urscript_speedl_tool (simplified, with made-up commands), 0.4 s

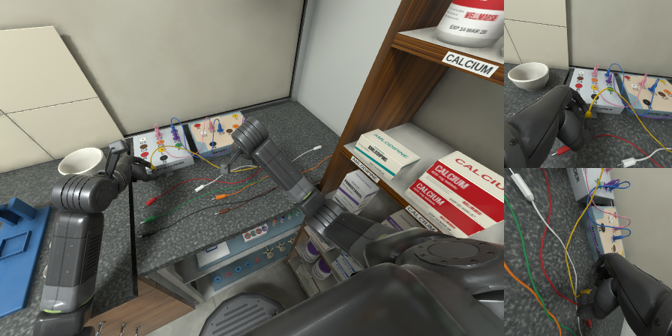R -3 493 475, 41 89 21, -68 15 72, 24, tips 17 19 107, 17 74 108, 6 43 74, -10 41 66, -21 39 60. L -289 442 381, 48 74 47, 70 0 -71, 2, tips 16 -34 106, 18 -58 108, 6 -45 64, -10 -43 56, -22 -42 51. Base. Camera 531, 0 75 66, 100 0 0

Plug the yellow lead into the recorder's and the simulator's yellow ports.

right: speedl(in_tool([0.000, 0.000, -0.001, 0.00, 0.00, 0.00]), a=5)
right: rq_move(190)
right: set_thumb([0.000, 0.000, 0.000])
right: set_index([0.000, 0.000, 0.000])
right: set_middle([0.000, 0.000, 0.000])
right: set_ring([0.000, 0.000, 0.000])
right: set_little([0.000, 0.000, 0.000])
left: speedl(in_tool([0.002, 0.003, 0.002, 0.00, 0.00, 0.00]), a=5)
left: rq_move(255)
left: set_thumb([0.000, 0.000, 0.000])
left: set_index([0.000, 0.000, 0.000])
left: set_middle([0.000, 0.000, 0.000])
left: set_ring([0.000, 0.000, 0.000])
left: set_little([0.000, 0.000, 0.000])
set_base([0.000, 0.000, 0.000])
